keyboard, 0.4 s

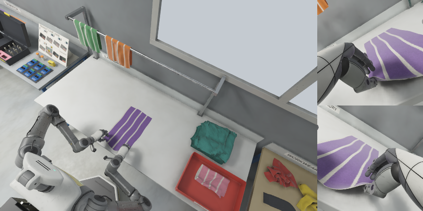R -136 1424 450, 3 94 34, 48 -31 82, 19, tips 16 33 134, 25 68 135, 7 69 135, -11 69 131. L -303 1424 546, 27 94 19, -48 31 -82, 20, tips 16 -32 134, 25 -68 135, 7 -69 135, -11 -69 132. Base. Camera 1461, 9 84 53, 99 -11 0

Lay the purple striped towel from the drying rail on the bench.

R> a8 r1 s14 z7 thumb 0 -3 0 index 0 3 0 middle 0 3 0 ring 0 5 0 L> a9 r1 s14 k1 z9 thumb -1 5 0 index 0 -5 0 middle 0 -5 0 ring 0 -5 0
